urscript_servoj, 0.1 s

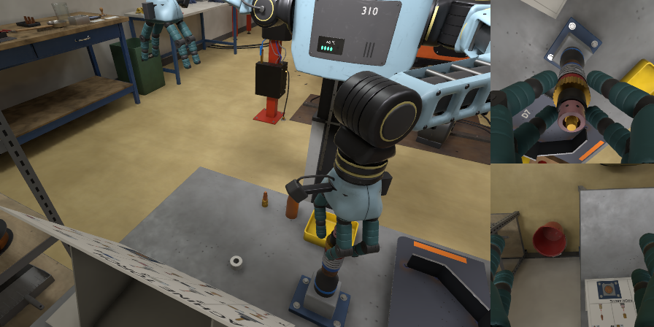R joints 6 107 13 117 -66 98 120, 365 -372 347, 0 0 -100, 0 100 0, 112, tips 19 -66 131, 19 66 131, -19 66 131, -19 -66 131. L joints 90 19 -92 59 -89 88 -102, 591 123 194, 0 0 -100, -80 -61 0, 24, tips 19 20 131, 19 -20 131, -19 -21 131, -19 20 131. Torso joints 787. Base. Camera 914 136 554, -71 -39 -59, -48 88 0
servoj([0.0973, 1.8642, 0.2265, 2.0404, -1.1592, 1.7143, 2.0923]) # right
rq_move(0) # right
set_thumb([0.019, -0.066, 0.131]) # right
set_index([0.019, 0.066, 0.131]) # right
set_middle([-0.019, 0.066, 0.131]) # right
set_ring([-0.019, -0.066, 0.131]) # right
servoj([1.5680, 0.3307, -1.5998, 1.0332, -1.5616, 1.5435, -1.7882]) # left
rq_move(200) # left
set_thumb([0.019, 0.020, 0.131]) # left
set_index([0.019, -0.020, 0.131]) # left
set_middle([-0.019, -0.021, 0.131]) # left
set_ring([-0.019, 0.020, 0.131]) # left
set_torso([0.787])
set_base([0.000, 0.000, 0.0000])

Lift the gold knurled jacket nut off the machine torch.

servoj([1.5640, 0.3322, -1.5945, 1.0277, -1.5587, 1.5448, -2.1357]) # left
set_ring([-0.019, 0.021, 0.131]) # left
set_base([0.000, 0.000, -0.0004])
